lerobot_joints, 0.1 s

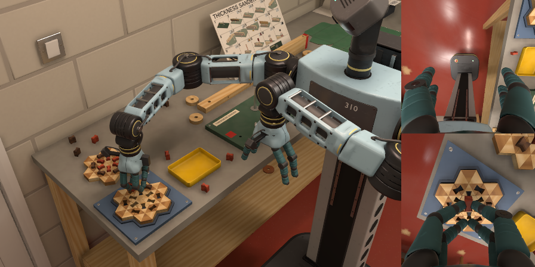R joints 86 57 -88 77 -92 87 -11, 541 -378 87, 0 0 -100, -87 -50 -1, 5, tips 19 -10 131, 19 12 131, -19 7 130, -19 -8 130. L joints 105 9 -80 100 -73 99 4, 344 -51 245, 0 0 -100, 0 -100 0, 112, tips 19 66 131, 19 -66 131, -19 -66 131, -19 66 131. Torso joints 685. Base. Camera 1040 441 1001, -54 -58 -61, -71 70 -3
{"right_j1.pos": 85.8, "right_j2.pos": 57.2, "right_j3.pos": -88.2, "right_j4.pos": 76.5, "right_j5.pos": -91.8, "right_j6.pos": 87.3, "right_j7.pos": -10.7, "right_grip.pos": 5, "right_thumb_x.pos": 18.7, "right_thumb_y.pos": -10.0, "right_thumb_z.pos": 131.1, "right_index_x.pos": 18.6, "right_index_y.pos": 11.6, "right_index_z.pos": 130.8, "right_middle_x.pos": -18.6, "right_middle_y.pos": 6.7, "right_middle_z.pos": 129.6, "right_ring_x.pos": -18.6, "right_ring_y.pos": -8.2, "right_ring_z.pos": 129.6, "left_j1.pos": 105.0, "left_j2.pos": 8.8, "left_j3.pos": -79.9, "left_j4.pos": 100.0, "left_j5.pos": -73.1, "left_j6.pos": 99.3, "left_j7.pos": 3.9, "left_grip.pos": 100, "left_thumb_x.pos": 18.6, "left_thumb_y.pos": 66.1, "left_thumb_z.pos": 131.0, "left_index_x.pos": 18.6, "left_index_y.pos": -66.1, "left_index_z.pos": 131.0, "left_middle_x.pos": -18.6, "left_middle_y.pos": -66.1, "left_middle_z.pos": 131.0, "left_ring_x.pos": -18.6, "left_ring_y.pos": 66.2, "left_ring_z.pos": 131.0, "t1.pos": 685.2, "forward.pos": 0.0, "left.pos": 0.0, "turn_left.pos": 0.0}

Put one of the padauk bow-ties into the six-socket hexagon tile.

{"right_j1.pos": 84.2, "right_j2.pos": 57.6, "right_j3.pos": -88.7, "right_j4.pos": 77.3, "right_j5.pos": -92.2, "right_j6.pos": 85.4, "right_j7.pos": -10.3, "right_grip.pos": 0, "right_thumb_x.pos": 18.7, "right_thumb_y.pos": -7.2, "right_thumb_z.pos": 130.1, "right_index_x.pos": 18.6, "right_index_y.pos": 7.5, "right_index_z.pos": 128.8, "right_middle_x.pos": -18.6, "right_middle_y.pos": 6.3, "right_middle_z.pos": 129.1, "right_ring_x.pos": -18.6, "right_ring_y.pos": -8.2, "right_ring_z.pos": 129.5, "left_j1.pos": 105.0, "left_j2.pos": 8.8, "left_j3.pos": -79.9, "left_j4.pos": 99.9, "left_j5.pos": -73.1, "left_j6.pos": 99.3, "left_j7.pos": 3.8, "left_grip.pos": 100, "left_thumb_x.pos": 18.6, "left_thumb_y.pos": 66.1, "left_thumb_z.pos": 131.0, "left_index_x.pos": 18.6, "left_index_y.pos": -66.1, "left_index_z.pos": 131.0, "left_middle_x.pos": -18.6, "left_middle_y.pos": -66.1, "left_middle_z.pos": 131.0, "left_ring_x.pos": -18.6, "left_ring_y.pos": 66.2, "left_ring_z.pos": 131.0, "t1.pos": 685.2, "forward.pos": 0.0, "left.pos": 0.0, "turn_left.pos": 0.0}
